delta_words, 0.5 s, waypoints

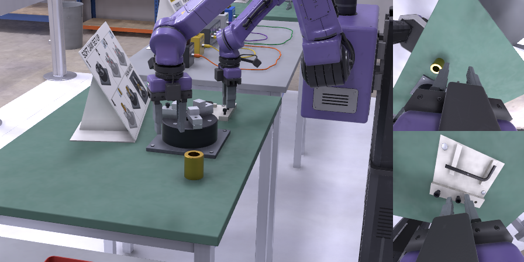R 110 669 1989, 0 100 1, -27 0 96, 29. L -58 535 1410, 0 100 0, -96 0 -26, 44. Base. Camera 708, 0 36 93, 100 -1 0

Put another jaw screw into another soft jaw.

R down 2 tipnear 1 close 29 L right 0 tipaway 0 B500500500
